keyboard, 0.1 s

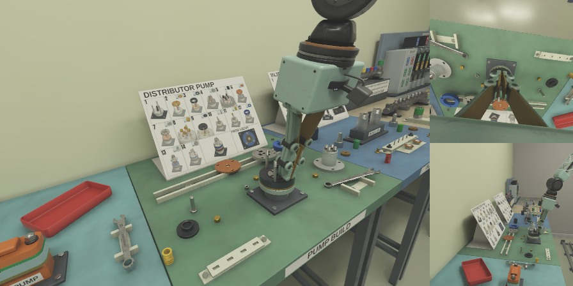R 146 249 422, -16 97 19, -87 -4 -50, 3. Base. Camera 344, -3 37 93, 100 9 0

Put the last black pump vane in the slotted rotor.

> f1 l1 x3
